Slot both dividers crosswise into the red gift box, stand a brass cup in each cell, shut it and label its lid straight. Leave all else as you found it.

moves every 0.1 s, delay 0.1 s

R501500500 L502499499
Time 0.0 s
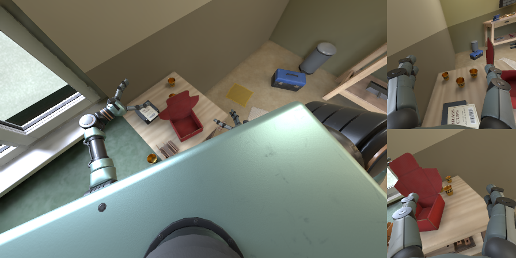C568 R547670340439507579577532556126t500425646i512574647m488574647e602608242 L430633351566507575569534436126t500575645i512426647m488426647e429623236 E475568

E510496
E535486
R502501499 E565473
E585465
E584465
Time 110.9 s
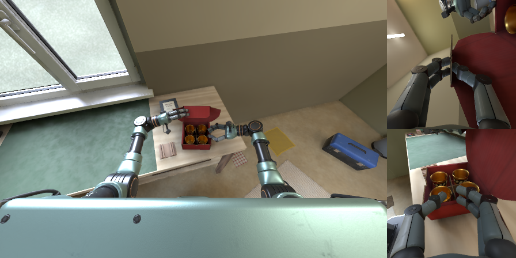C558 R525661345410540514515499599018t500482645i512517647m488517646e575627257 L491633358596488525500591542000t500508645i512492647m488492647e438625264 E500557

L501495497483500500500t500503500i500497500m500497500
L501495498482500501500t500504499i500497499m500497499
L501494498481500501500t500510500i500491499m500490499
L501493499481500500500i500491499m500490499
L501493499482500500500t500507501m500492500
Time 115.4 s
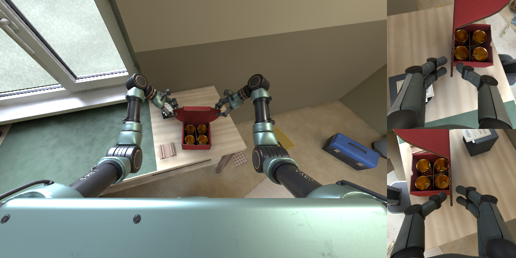C558 R534639366438579502500498600015t500483645i512515647m488516647e569612286 L475639366562579503501502400014t500516646i512485647m488484647e441612286 E500557

Rt500504500i500495500m500495500 Lt500494500i500506500m500506500
Rt500504500i500495500m500495500 Lt500494500i500506500m500506500
Rt500504500i500495500m500495500 Lt500494500i500506500m500506500
Rt500504500i500495500m500495500 Lt500497499i500503499m500503499
Rt500504501i500499500m500495500 Lt500494497i500505498m500504498
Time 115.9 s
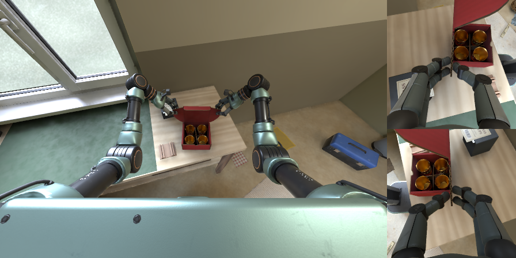C558 R534639366438579502500498600002t500489645i512508647m488509647e569612286 L475639366562579503501502400000t500509646i512492648m488492647e441612286 E500557

Rt500500501i500499499m500498499 Lt500489494i500508496m500508496
Rt500505498i500495498m500496498 Lt500485492i500511495m500511495
Rt500510494i500490496m500492496 Lm500511495
Rt500515492i500487495m500489495 Lt500485493i500512495m500512495
R501500498t500513493m500489495
Rt500514493i500488495m500489495
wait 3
R501499497501503500500 L501499497501497500500
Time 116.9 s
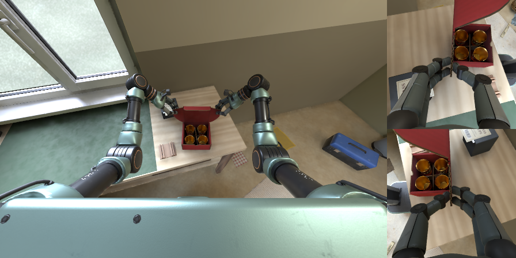C558 R534639366438579502500498600000t500491645i512506647m488506646e569612286 L475639366562579503501502400000t500508645i512493647m488493647e441612286 E500557

R500499496502506500500 L501499496501494500500
R500500494502511500500 L502499494502489500500
R500500492503515500500 L503499492503485500500
R499500490503518500500 L503499490503482500500
R499500490503519501500 L504499490503482500500
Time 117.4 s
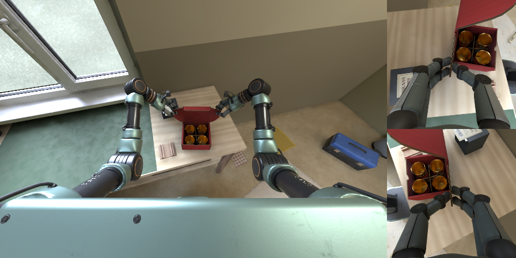C558 R534639365440579514516495599000t500491645i512506646m488506646e569617279 L475639365560579514517505402000t500508645i512493647m488492647e442617279 E500557

R498500491501518502500 L505499491501483499500
R497500492499516502500 L505500492499484498500
R496500493497516503500 L506500493497484497500t500486493i500510495m500514493
R496500493496515504500m500487494 L507500493496485497500
R495500493495514504500 L508500492495486496500
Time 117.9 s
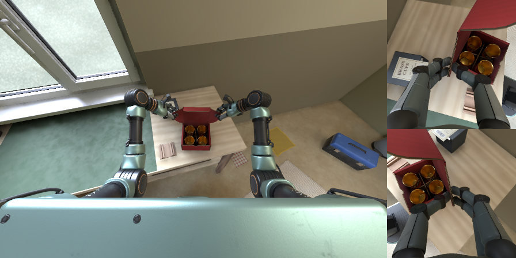C558 R533639361447578534549496587000t500492645i512505646m488508647e566624266 L476639361553578534549504413000t500507645i512493647m488491647e447624266 E500557

R494500493494513505500 L509500492494487494500
R494500493494513507500 L509500493493487493500
R494501494494513508500 L509500494493488493500
R493501494494512508500 L509500494494489492500
R493501495494511509500 L509501494494489491500
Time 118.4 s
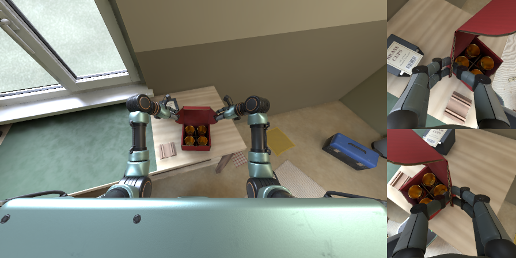C558 R531639358448576539569510572000t500492645i512506647m488507646e563626261 L478639358552576538568489428000t500507645i512492647m488492646e451626261 E500557

R493501495494510510500 L509501495494489490500t500487493i500513494m500513495
R493502495495510510500 L509501495494490490500
R493502496496511510500m500489496 L510502495495491489500
R493502496497511510500t500511495i500491496m500492497 L510502496497491489500t500489495i500509496m500509497
R493502496498510510500t500504498i500497499m500497499 L510502496498492488500t500496498i500503499m500502499
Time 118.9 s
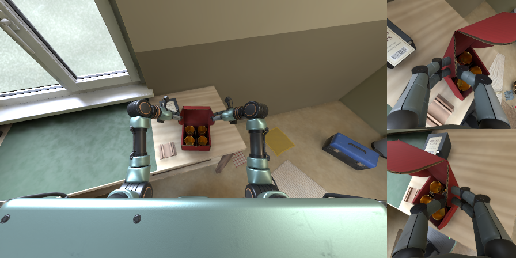C558 R527639356444571544579528555000t500490645i512506647m488506645e561628255 L482639356558570542577470444000t500509646i512493646m488493646e451627256 E500557

R492503496499510509500t500500499i500501500m500501500 L510502496499493488500t500500499i500499500m500499500
R492503496500510509500t500499499i500502500m500502500 L511503496499493488500t500501499i500498500m500498500
R492503496501510509500t500498499i500503500m500504500 L511504496500494487500t500501499i500497500m500497500
R493504495503509507500i500503500 L510505495502495488500t500501499i500497500m500497500
R494506494504508506500m500503500 L509506493504496490500
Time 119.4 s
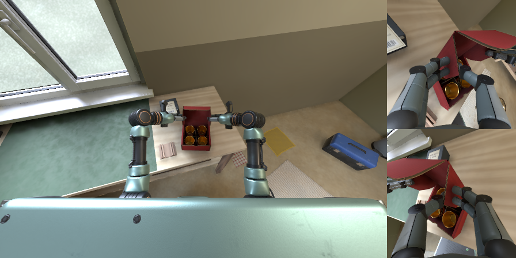C558 R524639355443563553582540540005t500487646i512510647m488509646e558630248 L485639355564559550577455455007t500513646i512489647m488489646e451629249 E500557

R495507492507506505500t500499500i500501500 L508507491507497493500
R497508491509505504500 L507509490509498494500
R498510489512503502500 L506510488512499496500
R499512488514501501500 L505512487514499498500t500496498i500503499m500503499
R499513487515500500500i500497499 L504512486515500499500i500504499m500504499
